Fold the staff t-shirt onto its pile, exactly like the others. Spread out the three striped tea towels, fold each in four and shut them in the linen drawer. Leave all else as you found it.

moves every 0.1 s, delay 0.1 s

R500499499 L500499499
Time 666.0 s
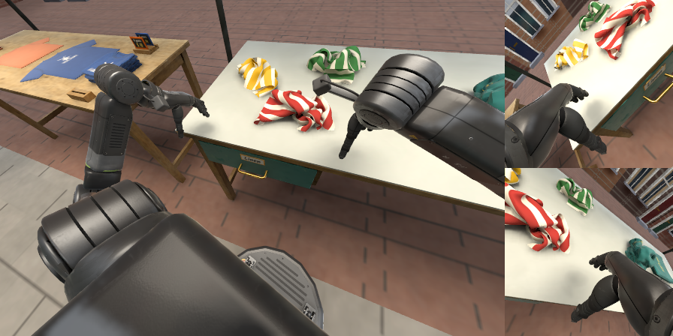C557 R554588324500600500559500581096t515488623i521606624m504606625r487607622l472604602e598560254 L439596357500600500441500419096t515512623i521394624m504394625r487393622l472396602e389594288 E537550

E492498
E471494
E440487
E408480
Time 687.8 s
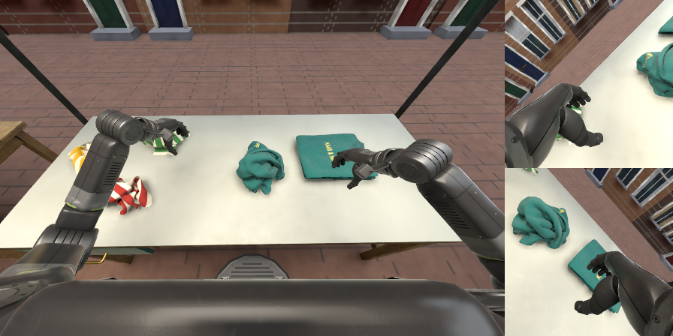C554 R570617328500600499473501596071t515504624i521590625m504590625r488590622l472591608e624593247 L435614363505599514475515404070t515496624i521411626m504410625r488410622l472408608e394606272 E500554

R474509501501496500500 L535507526503504499500
R474509501501495501500 L535507526503505499500
R474509501500495501500 L535508526504505499500
R474509501500495500500 L535508526504504499500
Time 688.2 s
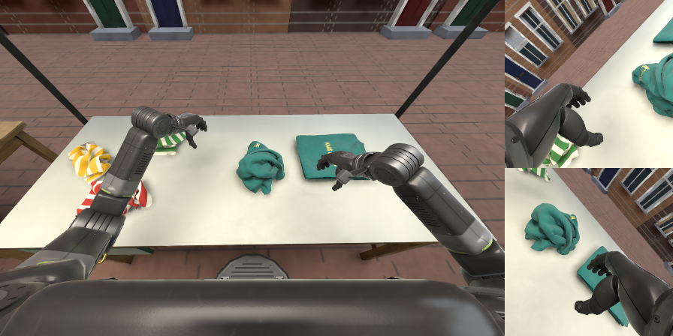C554 R561621328500600500467500595071t515504624i521590625m504590625r488590622l472591608e620598250 L448617373507598517470518406070t515496624i521411626m504410625r488410622l472408608e402607280 E500554

R474509502500496500500 L535508526503504500500
R474509501500496500500 L536507527503504499500
R474509501500495500500 L535507526503504499500
R474509500500495500500 L534507525504504499500
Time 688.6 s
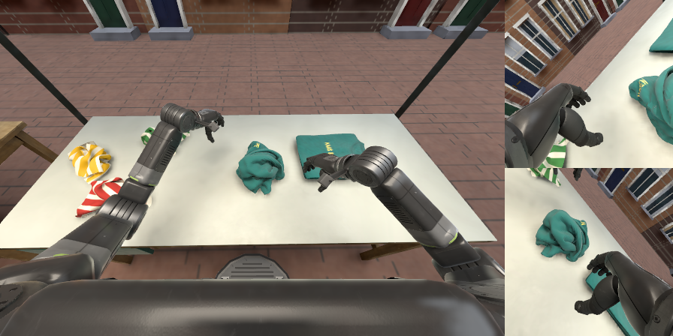C554 R549626329500600500460500592071t515504624i521590625m504590625r488590622l472591608e612605257 L465621386509597521464522410070t515496624i521411626m504410625r488410622l472408608e417607290 E500554

R479507500500496500500 L527506521503504499500
R485504500 L520504515502503499500
R492502499501499500500 L509501507
R496500499 L503500501501500500500
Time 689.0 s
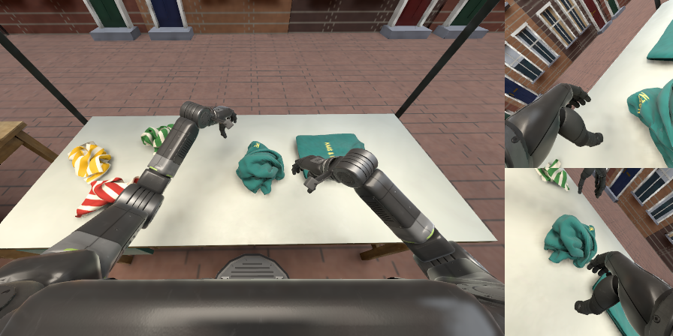C554 R543628329500600499457501590071t515504624i521590625m504590625r488590622l472591608e608608259 L474623393511597523460525412070t515496624i521411626m504410625r488410622l472408608e423605294 E500554

hold
hold
hold
L499499499
hold
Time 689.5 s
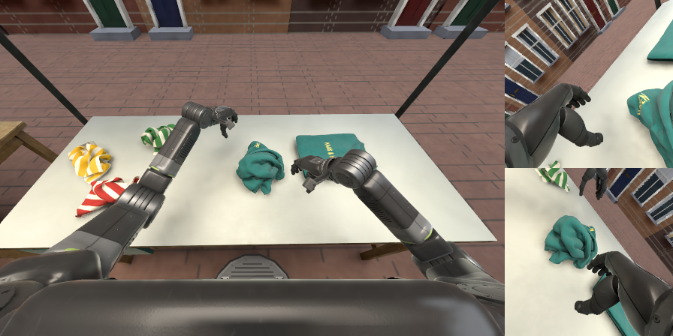C554 R542628329500600500457500590071t515504624i521590625m504590625r488590622l472591608e608609259 L474623393510597523460525412070t515496624i521411626m504410625r488410622l472408608e424605295 E500554

R499498497 L498498498
L498497498
hold
R500499499
hold
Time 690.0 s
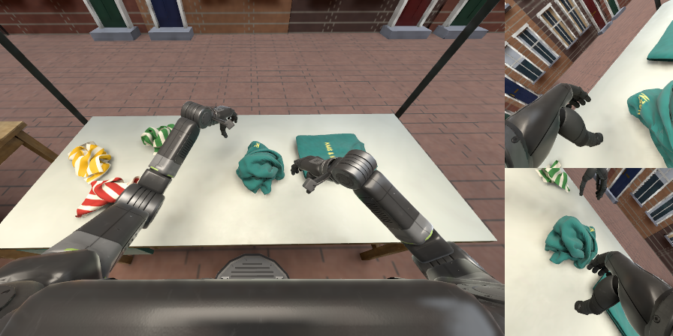C554 R542628329500600500457500590071t515504624i521590625m504590625r488590622l472591608e608609259 L474623393510597523460525412070t515496624i521411626m504410625r488410622l472408608e424605295 E500554

hold
R492501501500496500500t500505500i500495500m500495500r500495500l500493501
R485503503500492500500
R478506504500488500500i500495500m500495500r500495500l500494500
R475510505500486500500t500504500i500495500m500495500r500495500
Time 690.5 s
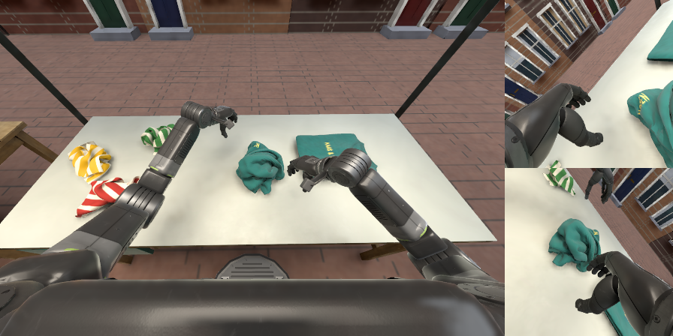C554 R538629330500600500450500587062t515508624i521585625m504586625r488586622l473585609e606609261 L474623393510597523460525412070t515496624i521411626m504410625r488410622l472408608e424605295 E500554

R474513506500484500500t500504500m500495500l500499500
R476515506500484501500t500501500i500499500m500499500r500497500
R478517505500484501500t500508500i500496500m500498500
R480519505500485500500t500501500i500499500m500499500
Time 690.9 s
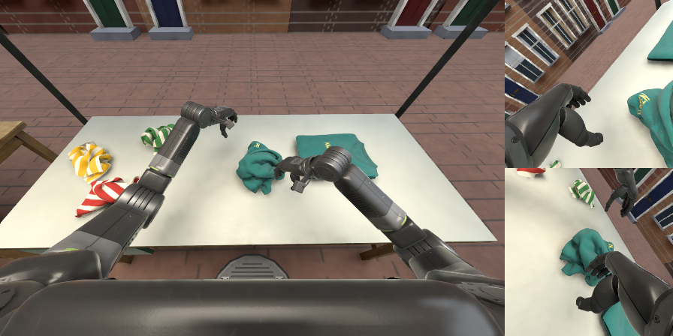C554 R528636333500600499432500573055t515512624i521581625m504582625r488581622l473583609e601611266 L474623393510597523460526412070t515496624i521411626m504410625r488410622l472408608e424605295 E500554

R482521505501485500500t500505500i500497500m500497500
R483522505501485500500t500498500i500501500m500499500
R485524504500487501500m500501500
R487526504500490501500m500501500
